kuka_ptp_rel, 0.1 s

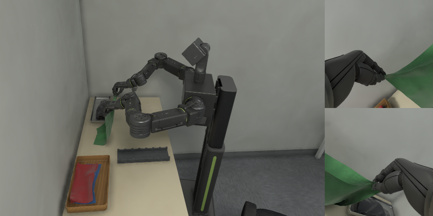R joints 97 47 -101 122 29 -72 90, 566 -130 274, 40 2 -91, 91 0 40, 0, tips 12 34 105, 18 44 106, 2 44 106, -11 38 103, -23 40 92. L joints 95 42 -99 121 28 -74 93, 566 96 273, 40 -5 -91, -92 -1 -40, 0, tips 12 -37 104, 19 -41 105, 3 -36 104, -11 -38 102, -24 -40 91. Torso joints 735. Base. Camera 195 1270 1069, 3 -85 -52, -99 -8 7

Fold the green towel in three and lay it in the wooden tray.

R: PTP_REL {A1 1.89, A2 0.21, A3 0.01, A4 0.38, A5 1.14, A6 -0.13, A7 -0.14}
L: PTP_REL {A1 1.93, A2 0.12, A3 0.01, A4 0.32, A5 1.21, A6 -0.26, A7 -0.31}
SET_torso({t1 -0.8})
